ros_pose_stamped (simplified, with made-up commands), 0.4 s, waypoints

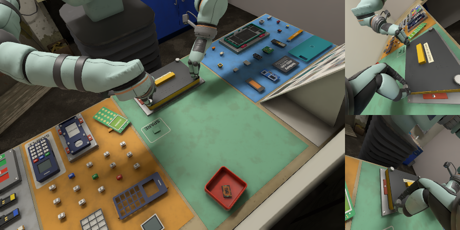R 475 -89 43, 0 0 -100, -69 72 0, 3, tips 12 27 104, 13 49 105, 6 37 54. L 474 87 43, -1 1 -100, -55 84 1, 2, tips 12 -28 104, 13 -50 106, 6 -37 54. Base. Camera 863 -231 500, -53 29 -80, 57 81 -9
right_pose: {position: {x: 0.4750, y: -0.0889, z: 0.0430}, orientation: {x: 0.373, y: -0.928, z: 0.002, w: 0.000}}
right_gripper: {position: 0.0034}
right_thumb: {thumb_x: 0.0123, thumb_y: 0.0270, thumb_z: 0.1040}
right_index: {index_x: 0.0132, index_y: 0.0488, index_z: 0.1054}
right_middle: {middle_x: 0.0055, middle_y: 0.0373, middle_z: 0.0540}
left_pose: {position: {x: 0.4738, y: 0.0871, z: 0.0429}, orientation: {x: 0.286, y: -0.958, z: -0.005, w: 0.004}}
left_gripper: {position: 0.0024}
left_thumb: {thumb_x: 0.0124, thumb_y: -0.0285, thumb_z: 0.1037}
left_index: {index_x: 0.0131, index_y: -0.0499, index_z: 0.1056}
left_middle: {middle_x: 0.0056, middle_y: -0.0370, middle_z: 0.0537}
base: {forward: 0.0000, left: 0.0000, turn_left: 0.000}

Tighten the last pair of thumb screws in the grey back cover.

right_pose: {position: {x: 0.4758, y: -0.0896, z: 0.0443}, orientation: {x: 0.165, y: -0.986, z: 0.001, w: -0.002}}
right_gripper: {position: 0.0000}
right_thumb: {thumb_x: 0.0139, thumb_y: 0.0385, thumb_z: 0.1004}
right_index: {index_x: 0.0155, index_y: 0.0356, index_z: 0.1003}
right_middle: {middle_x: 0.0055, middle_y: 0.0378, middle_z: 0.0531}
left_pose: {position: {x: 0.4762, y: 0.0865, z: 0.0447}, orientation: {x: 0.078, y: -0.997, z: -0.003, w: 0.001}}
left_gripper: {position: 0.0000}
left_thumb: {thumb_x: 0.0139, thumb_y: -0.0402, thumb_z: 0.0999}
left_index: {index_x: 0.0153, index_y: -0.0368, index_z: 0.1007}
left_middle: {middle_x: 0.0056, middle_y: -0.0369, middle_z: 0.0540}
base: {forward: -0.0001, left: 0.0001, turn_left: 0.001}
